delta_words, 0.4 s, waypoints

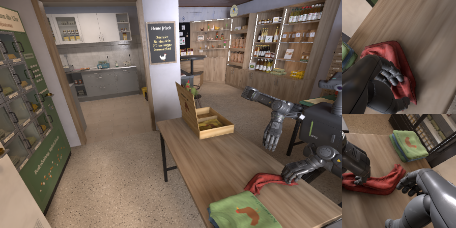R 555 579 759, 0 100 0, -62 0 -79, 62, tips 15 8 124, 21 85 125, 4 85 125, -12 86 121, -28 88 109. L 616 723 647, 0 100 0, 98 0 -21, 31, tips 15 -24 125, 21 -70 125, 4 -70 125, -13 -71 122, -28 -72 109. Base. Camera 1543, -2 42 91, 100 6 0

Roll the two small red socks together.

R close 1t500499500i500499500m500500500r500500500l500500500 L down 3 open 1t500500500i500500500m500500500r500500500 B500500500
